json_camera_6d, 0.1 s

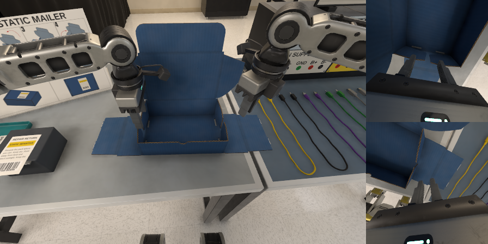R 175 -34 435, -5 64 77, 79 -44 42, 17. L -127 -17 472, 1 64 77, 2 77 -64, 56. Base. Head -1 50. Camera 435, 0 -65 -76
{"right": {"position": [0.175, -0.034, 0.435], "rotation": [-0.605, -0.628, 0.489, 0.795, -0.442, 0.416], "gripper": 0.017}, "left": {"position": [-0.127, -0.017, 0.472], "rotation": [1.000, -0.015, 0.006, 0.016, 0.771, -0.636], "gripper": 0.056}, "base": [0.000, 0.000, 0.000], "head": [-0.017, 0.869]}

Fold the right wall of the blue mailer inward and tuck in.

{"right": {"position": [0.221, -0.030, 0.453], "rotation": [-0.394, -0.711, 0.582, 0.919, -0.286, 0.272], "gripper": 0.009}, "left": {"position": [-0.128, -0.009, 0.478], "rotation": [1.000, -0.013, 0.007, 0.014, 0.766, -0.642], "gripper": 0.058}, "base": [0.000, 0.000, 0.000], "head": [-0.018, 0.868]}
